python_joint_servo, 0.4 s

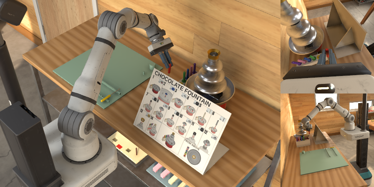R joints -18 47 78 -40 86 -46, 637 40 214, -16 -72 -68, -98 21 1, 11. Torso joints 532. Base. Camera -453 -906 1384, 50 53 -68, 71 -71 -3
arm.servo_j([-0.316, 0.822, 1.358, -0.690, 1.492, -0.795])
arm.gripper.move(0.011)
torso.move(0.532)
base.move(0.000, 0.000, 0.000)

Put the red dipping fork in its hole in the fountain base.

arm.servo_j([-0.289, 0.924, 1.248, -0.793, 1.574, -0.793])
arm.gripper.move(0.000)
